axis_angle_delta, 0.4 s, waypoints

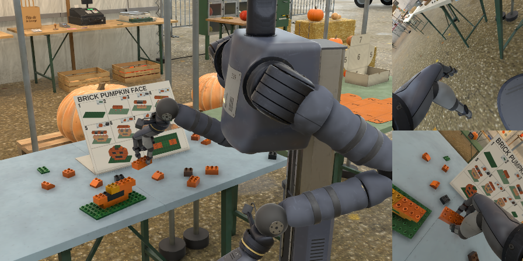R 325 -357 901, 0 0 -100, 62 -79 0, 14, tips 16 27 124, 15 67 125, 7 45 63, -10 42 56, -22 41 51. L 186 249 796, -6 -2 -100, -100 -6 6, 96, tips 15 12 123, 21 -106 124, 4 -106 125, -13 -107 122, -28 -104 102. Base. Camera 416 1112 1523, -17 -93 -34, -98 18 0

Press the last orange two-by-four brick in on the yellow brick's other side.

right position: 11.4 9.9 0.4; rotation: 0.01 -0.04 -1.00 7.6; gripper: 0.1; thumb: 0.4 3.5 -1.4; index: 0.7 -3.4 -1.5; middle: 0.0 0.0 0.0; ring: 0.0 0.0 0.0; little: 0.1 -0.1 0.1
left position: 0.0 0.0 0.0
base: 0.0 0.0 0.0
